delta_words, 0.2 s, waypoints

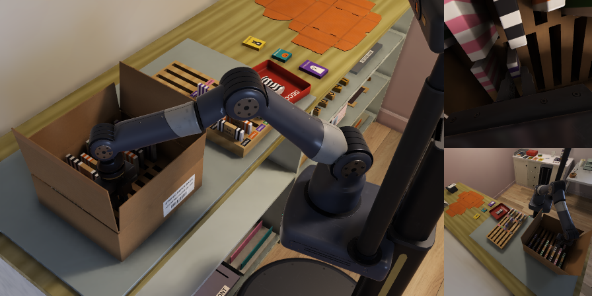R -199 1047 832, 10 99 -7, 59 -1 81, 14. Base. Camera 1121, 4 70 71, 100 -6 0

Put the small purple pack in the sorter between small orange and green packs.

R right 0 tipaway 0 close 4 B500500500
